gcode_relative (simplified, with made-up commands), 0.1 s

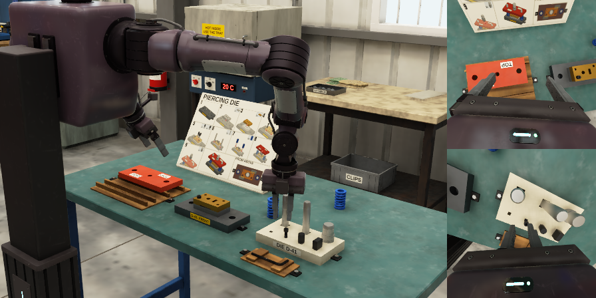R 395 -377 90, -1 0 -100, 46 -89 0, 26. L 412 135 170, 49 -13 -86, -25 -97 0, 110. Base. Camera -762 -1142 724, 73 61 -31, 64 -76 0

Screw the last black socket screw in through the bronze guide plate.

T1 G91 G1 X0.4 Y-2.3 Z-10.1 A-0.1 B-0.1 C2.3 S25.8
